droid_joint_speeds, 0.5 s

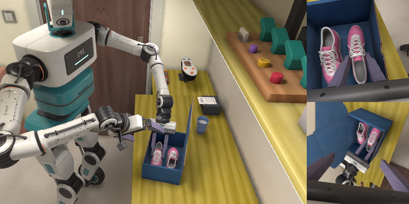R joints 71 60 -70 111 95 -53 -65, 507 -127 251, 32 63 -71, -84 -15 -51, 128. L joints 76 17 -104 70 -84 47 -30, 533 -15 33, 8 -41 -91, -98 -18 0, 41. Torso joints 387. Base. Camera 756 -836 974, -25 76 -60, 93 35 6

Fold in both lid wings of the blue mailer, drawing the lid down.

[0.02, -0.01, 0.01, 0.00, 0.00, -0.02, 0.02, 0.00, 0.01, 0.01, 0.00, 0.02, 0.00, 0.00, 0.01, 0.57, 0.000, 0.000, 0.000, 0.000]
